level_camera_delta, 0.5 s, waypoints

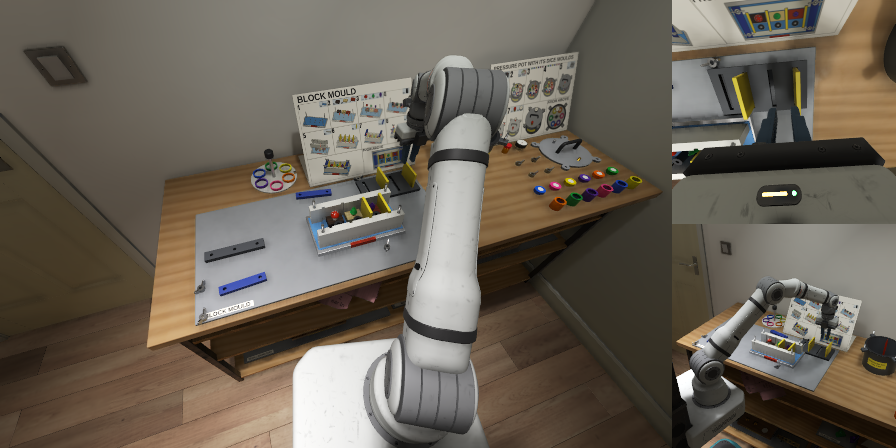R 236 548 724, -1 100 0, 95 1 31, 20. Base. Camera 678, 0 77 63, 100 0 0

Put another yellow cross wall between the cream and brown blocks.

R519527527499500500500 B500500500
